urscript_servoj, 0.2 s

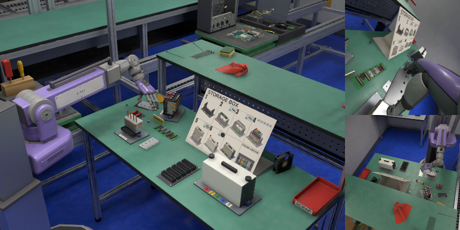R joints 10 93 65 -38 -93 76, 572 -202 186, -14 0 -99, -2 -100 0, 93, tips 15 -9 122, 22 102 119, 4 103 123, -14 114 115, -30 106 95. Torso joints 662. Base. Camera -812 -1235 1165, 72 46 -52, 54 -84 0
servoj([0.1691, 1.6177, 0.065, -0.6571, -1.6293, 1.3349])
rq_move(0)
set_thumb([0.015, -0.009, 0.122])
set_index([0.022, 0.102, 0.119])
set_middle([0.004, 0.103, 0.123])
set_ring([-0.014, 0.114, 0.115])
set_little([-0.030, 0.106, 0.095])
set_torso([0.662])
set_base([0.000, 0.000, 0.0000])

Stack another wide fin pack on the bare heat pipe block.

servoj([0.1033, 1.5939, 0.060, -0.6283, -1.7460, 1.5168])
rq_move(31)
set_thumb([0.015, 0.000, 0.124])
set_index([0.021, 0.095, 0.121])
set_little([-0.030, 0.107, 0.095])
set_base([0.000, 0.000, 0.0001])
